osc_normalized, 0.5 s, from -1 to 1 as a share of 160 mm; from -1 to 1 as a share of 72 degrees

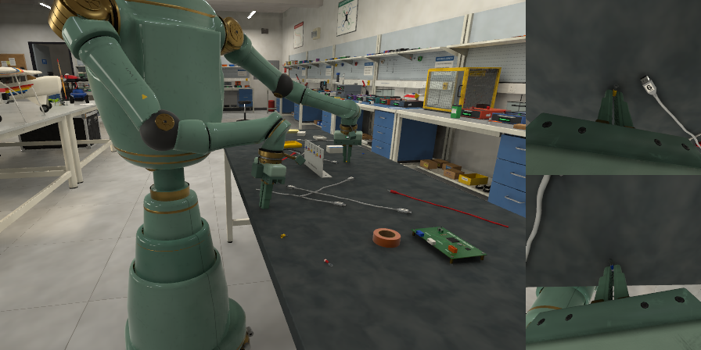R 353 41 13, -7 -11 -99, 86 -50 -1, 5. L 345 660 14, -3 14 -99, -95 -33 -1, 6. Base. Camera 848 -657 354, -56 78 -29, 81 58 0

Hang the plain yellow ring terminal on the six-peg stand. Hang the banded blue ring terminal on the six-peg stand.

[0.028, -0.042, 0.250, 0.002, -0.063, -0.047, 1.00, 0.001, -0.004, 0.244, -0.002, -0.012, -0.103, 1.00, 0.000, 0.000, 0.000]
